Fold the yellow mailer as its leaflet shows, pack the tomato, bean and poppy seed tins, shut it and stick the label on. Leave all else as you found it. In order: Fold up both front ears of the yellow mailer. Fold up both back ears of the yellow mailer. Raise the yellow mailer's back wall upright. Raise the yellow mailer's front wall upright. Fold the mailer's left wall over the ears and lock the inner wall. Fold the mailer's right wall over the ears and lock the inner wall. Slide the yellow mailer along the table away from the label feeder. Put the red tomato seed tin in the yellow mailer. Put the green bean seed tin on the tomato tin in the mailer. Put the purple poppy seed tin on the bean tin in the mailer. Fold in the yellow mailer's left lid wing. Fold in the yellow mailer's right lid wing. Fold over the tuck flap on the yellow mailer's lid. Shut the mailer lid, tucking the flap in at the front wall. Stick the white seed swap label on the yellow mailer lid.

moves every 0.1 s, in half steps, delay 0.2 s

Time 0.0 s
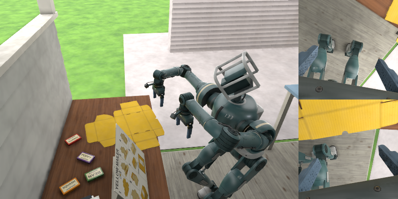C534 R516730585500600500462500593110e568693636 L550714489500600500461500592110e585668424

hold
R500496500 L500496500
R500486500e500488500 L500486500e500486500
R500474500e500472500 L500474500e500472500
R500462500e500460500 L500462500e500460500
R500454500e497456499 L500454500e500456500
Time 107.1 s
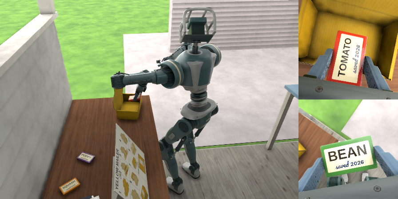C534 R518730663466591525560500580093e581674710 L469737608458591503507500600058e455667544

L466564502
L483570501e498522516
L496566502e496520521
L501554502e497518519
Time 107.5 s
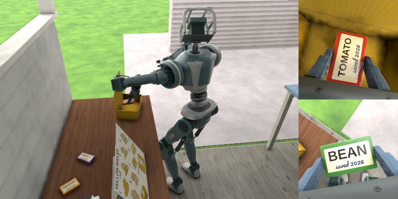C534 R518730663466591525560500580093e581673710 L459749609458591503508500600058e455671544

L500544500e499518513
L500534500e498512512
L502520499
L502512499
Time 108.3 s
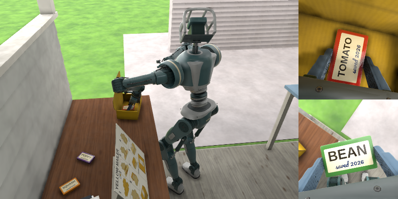C534 R518730663466591525560500580093e581674710 L458761609457590503508500600058e455674548

hold
hold
L500500500
hold
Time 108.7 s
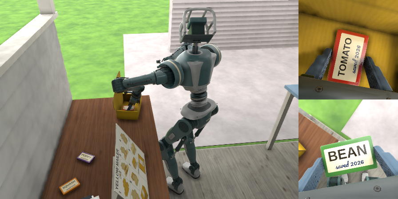C534 R518730663466591525560500580093e581674710 L458762609457590503508500600071e455675549

hold
L504464500
L511430500
L513414499
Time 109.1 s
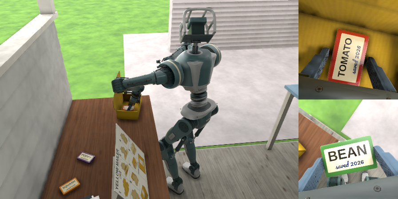C534 R518730663466591525560500580093e581674710 L459759609458591503508500600071e455674548

L511416500500500500539
L512418508e499466494
L513424520
L516442552498496501500
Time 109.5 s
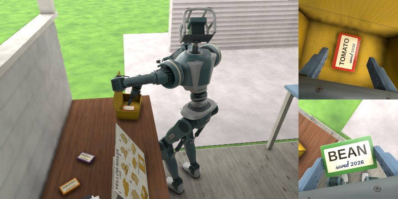C534 R518730663466591525560500580093e581673710 L461741610458591504508500600084e455667543

L516462573
L509482557
L502494521501498502500
L500500500
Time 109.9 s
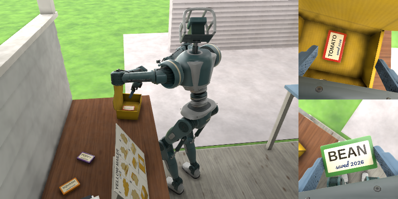C534 R518730664466591525560500580093e581673710 L464732621458591502506501600110e453664556

hold
hold
hold
B500499504
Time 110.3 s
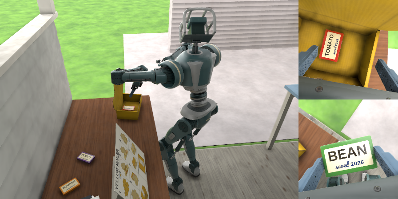C534 R518730663466591525560500580093e581673710 L464732621457590502505500600110e453664557

B501497517
B502495534
B502492551
B503491562
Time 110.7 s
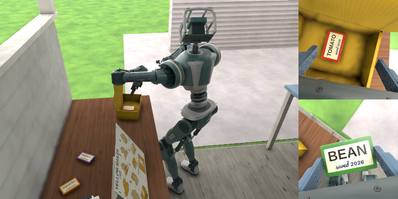C534 R515730661465591524556500583093e576673711 L464732617457590500501500600110e455664552

B503490567
B504490567
B503490562
B503492549
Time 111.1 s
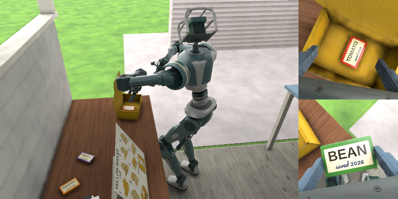C534 R505730652461591517539500592093e556673712 L463732598458590492482500598110e467664532

B502495533
B501498516
B502500511
B505501522
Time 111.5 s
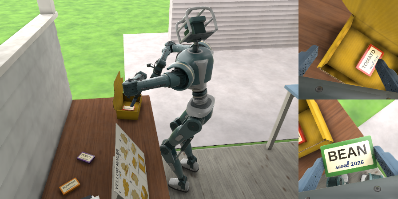C534 R500730645460591512529500596093e544673711 L464732588459590488471500596110e475664523

B509501540
B513501555
B516501564
B516502567
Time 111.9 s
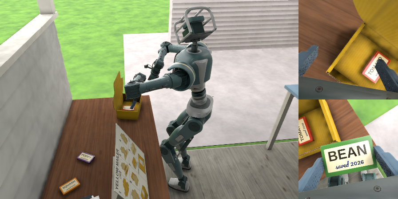C534 R493730638458591508519500598093e530673707 L463732577460590483462500592110e481664513

B515502565
B513502558
B511501545
B507501528
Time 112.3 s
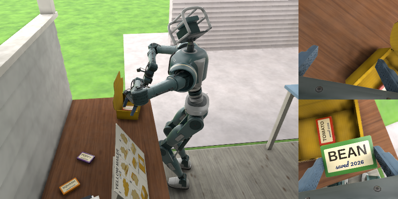C534 R481730622458591500501500600093e505673697 L463732557464590476445500584110e492664498

hold
hold
hold
hold
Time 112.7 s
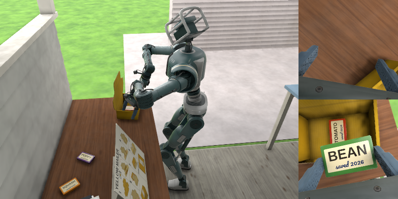C534 R479730618458591498496500600093e498673694 L464732551465590475441500581110e496664494

hold
hold
R487514480500506500500 L472508471498494501500
R472528460500514500500 L442516440497488503500
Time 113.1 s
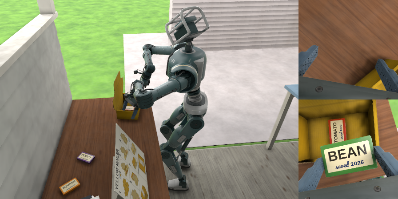C534 R479730618458591498496500600093e498673694 L464732551465590475441500581110e496664494

R467536449500516500500 L427522421495484504500
R469532453500514500500 L429522422495484504500
R482520473500508500500 L431520425495484504500e509502492
R493506490 L429520426493482505500
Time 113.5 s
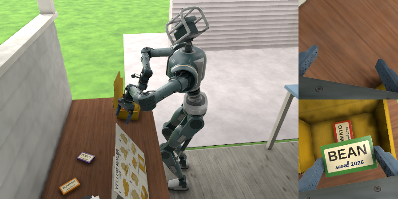C534 R473736609458591503506500600093e495678682 L450736537466589469433501574110e500666490

L429520426493480505500
L430520428493480505500
L428518424492478506500
L429520426492476506500e477506523
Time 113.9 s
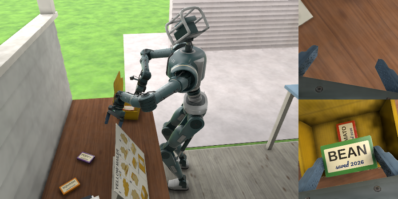C534 R472737607458591503507500600093e494679681 L435740521468586460423502564110e499667491

L428520429491474508500e470508532
L428518429491474508500
L428520429491472508500
L432520433492474508500
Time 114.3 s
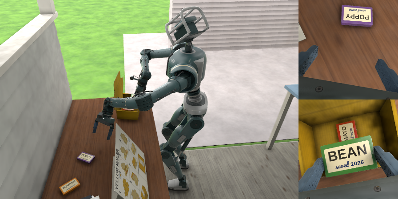C534 R472737608458591503507500600093e494679681 L420744505473582449413502549110e493669497

L457512460493484505500
R500500500 L484504487497494503500
hold
L501500502
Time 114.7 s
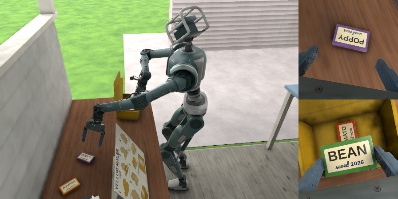C534 R472737607458591503507500600093e494679681 L411747496477579443407500537110e488674504

hold
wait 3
L498502501
hold
hold
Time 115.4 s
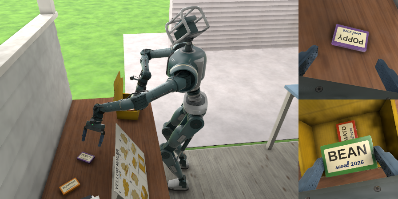C534 R472737607458591503507500600093e494679681 L411747496477579443407500537110e488674504

hold
R464514502500502500500 L491518484
R432532503 L481536467
R430552504e501516493 L475548458
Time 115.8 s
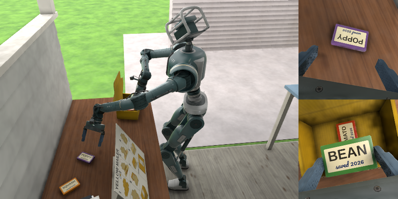C534 R471738607458591503507500600093e494679681 L411747496477579443407500537110e488675505

R451564502e502522490 L476544460500500500500
R472568501e505530491 L482536464
R487566501498500501500e507534491 L487530469
R496554500e507526495 L486526473500500500500
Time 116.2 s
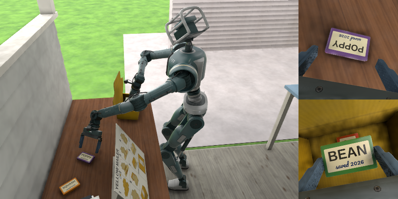C534 R459749608458591504508499600093e495684679 L406757487477579443407500537110e486682512

R499540498 L488524477
R500522500 L494514485
hold
R503508501
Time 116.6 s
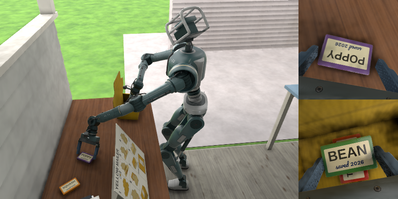C534 R458759608457590504508500600093e496688677 L404762482477579443407500537110e484688519

hold
R503508501499500498513 L498500501500500500476
hold
hold
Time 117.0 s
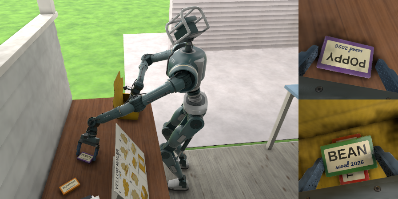C534 R458759608457590504508500600094e496688677 L404762482477579443407500537110e484688518

R500498500
hold
hold
hold
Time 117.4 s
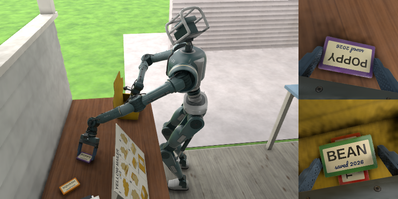C534 R458760608458590503508500600106e496689677 L404762482477579443407500537094e484688518

L500500500500500500490
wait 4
R506464499 L506470515
R513428499 L513440529
R516408497 L520420535500502500500e515428435
R516414502500498500460e491452515 L524422540500504500500e516434447
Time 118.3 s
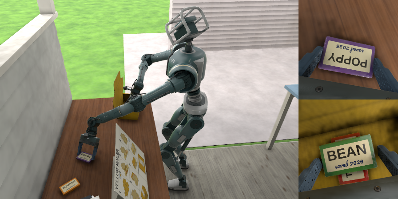C534 R459755608458591503508500600106e495685679 L404758484477579443407500537093e486682512

R507414517498490501460 L531422547500508500500e525438446
R500416530497480503460 L539422555500514500500
R495420544495470504460 L544420562500518500500
R492424547494466507460 L545420563500520500500
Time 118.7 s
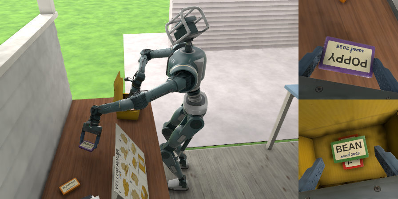C534 R461736610457590500503501600086e495675686 L410742493474579444409500542093e491669500

R489428550494464507462 L547420563499520498500
R490430548494464507500 L547420564499522498500
R490436548494464507500e550466574 L548424566502522499500e524466479
R491442545494464507500e549472568 L548426566502522499500e521468482
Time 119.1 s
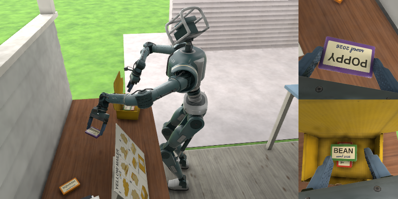C534 R459721620454588486478504597050e503668703 L419726507466578448416500555093e497662492

R492448543494464507500e552480560 L550430570499524498500e518470486
R492454543494464507500 L551436574499528498500
R491458541494464507500 L552442576500528500500
R493462540493464505500 L554446579500530500500
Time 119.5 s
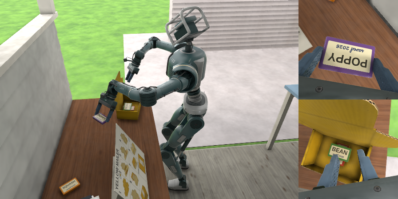C534 R457709630456585470453507588035e514663716 L429710521457579455427500569093e501656489

R492466538494464507500 L555450583500532500500
R492470538494464507500 L559458586501534497500e495478509
R492476536494464507500 L559470590501536497500e489474516
R490480537494462507500 L558482595500536500500
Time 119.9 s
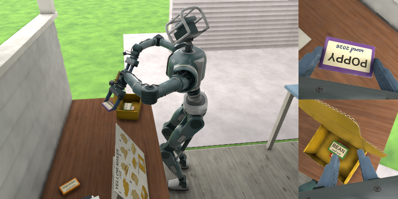C534 R456701638462581456432508573035e522663724 L441700538448578466444500583093e502652490

R489486535494462507500 L555502596500534500500
R487492532495464509500 L551518598500532500500
R486500528495464509500 L544536597502530499500e453498557
R484506529494464507500 L537550591502526499500
